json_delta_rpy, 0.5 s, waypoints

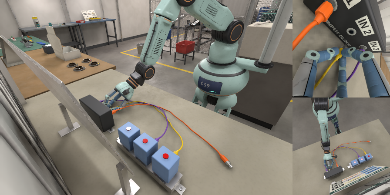R 649 -236 17, 80 -22 -55, 3 -91 41, 9, tips 0 -14 146, 7 4 144, -11 10 146. Base. Camera 914 287 432, -59 -59 -55, -69 72 -4

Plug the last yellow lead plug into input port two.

{"arm": {"position": {"x": 0.0, "y": 0.4, "z": 29.1}, "rotation": {"roll": -0.1, "pitch": 0.0, "yaw": 0.1}, "grip": 0.00, "thumb": {"thumb_x": 0.0, "thumb_y": 2.0, "thumb_z": -1.0}, "index": {"index_x": 1.9, "index_y": 0.9, "index_z": 1.0}, "middle": {"middle_x": 3.0, "middle_y": -6.0, "middle_z": -2.0}}}
